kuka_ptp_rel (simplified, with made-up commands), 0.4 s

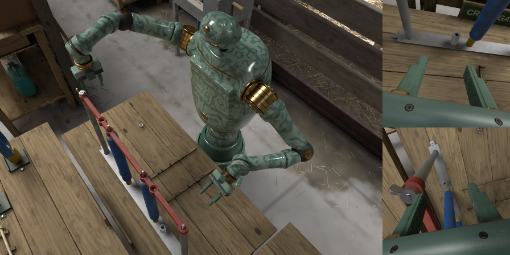R joints 125 34 -105 69 154 -124 -9, 560 -265 515, -1 -1 -100, -100 7 1, 61. L joints -23 43 6 135 34 -58 -138, 407 332 226, 78 -7 -62, -10 -100 0, 54. Torso joints 329. Base. Camera 779 697 1443, -36 -46 -81, -79 61 1

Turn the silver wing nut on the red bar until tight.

R: PTP_REL {A1 -2.42, A2 -5.41, A3 0.86, A4 -9.94, A5 -0.35, A6 -1.34, A7 -3.40}
L: PTP_REL {A1 0.12, A2 -0.01, A3 -0.08, A4 -0.02, A5 0.01, A6 -0.10, A7 0.03}
